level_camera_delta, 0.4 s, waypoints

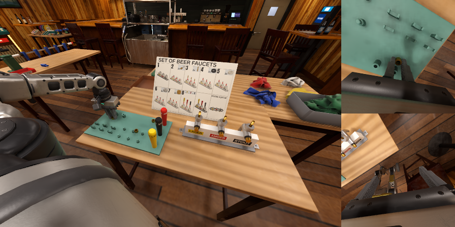R 423 144 35, 0 100 0, 82 0 -57, 110. L -315 429 449, 0 100 0, -99 0 11, 17. Base. Head 34 42. Camera 454, 0 67 74, 100 0 0

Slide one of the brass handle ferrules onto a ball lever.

R500500500 L614407473500500500483 B500500500 E499500
